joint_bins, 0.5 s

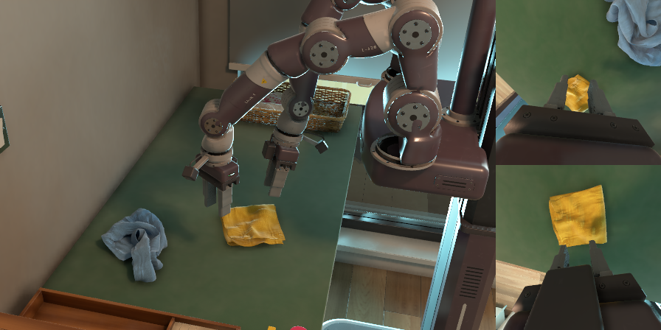R joints -43 31 40 98 18 -2 1, 346 70 900, 18 15 -97, 41 -91 -6, 41. L joints 4 8 89 41 1 43 -129, 445 216 926, 0 -1 -100, 83 -56 1, 39. Torso joints 796. Base. Camera 127 1312 1744, 19 -83 -53, -97 -24 2

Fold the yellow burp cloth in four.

134 110 154 113 115 136 135 110 130 141 90 164 125 118 135 105 126 128 128 128
